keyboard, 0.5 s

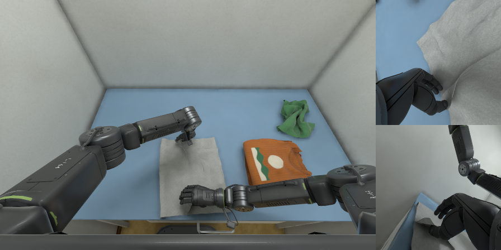R -6 670 121, -65 76 0, -75 -64 14, 24, tips 12 21 104, 18 57 105, 4 58 105, -10 58 102, -23 59 92. L -35 669 393, -64 77 0, -70 -59 -41, 22, tips 13 -22 104, 18 -57 106, 4 -56 105, -11 -57 102, -24 -59 91. Base. Head 0 54. Camera 1499, 0 82 58, 100 0 0

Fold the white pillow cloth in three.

R> d28 f1 w1 l3 x1 L> d26 f3 w1 l2
